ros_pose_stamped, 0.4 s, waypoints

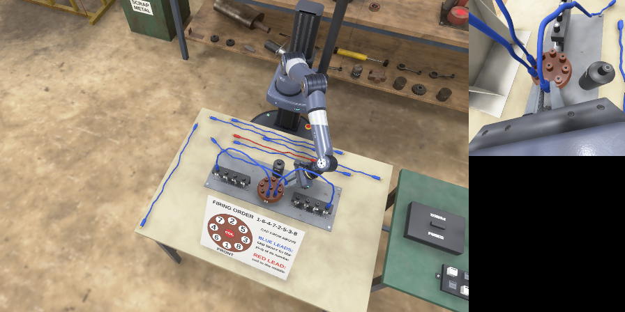R 676 175 159, 27 -57 -77, -90 -44 1, 15. Base. Camera 1329 211 1529, -45 -20 -87, -37 93 -3
pose: {position: {x: 0.6760, y: 0.1750, z: 0.1585}, orientation: {x: 0.801, y: -0.494, z: 0.283, w: 0.183}}
gripper: {position: 0.0153}
base: {forward: 0.0000, left: 0.0000, turn_left: 0.000}

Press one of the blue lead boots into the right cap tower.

pose: {position: {x: 0.6965, y: 0.1577, z: 0.1534}, orientation: {x: 0.794, y: -0.461, z: 0.338, w: 0.204}}
gripper: {position: 0.0005}
base: {forward: 0.0001, left: 0.0002, turn_left: 0.000}
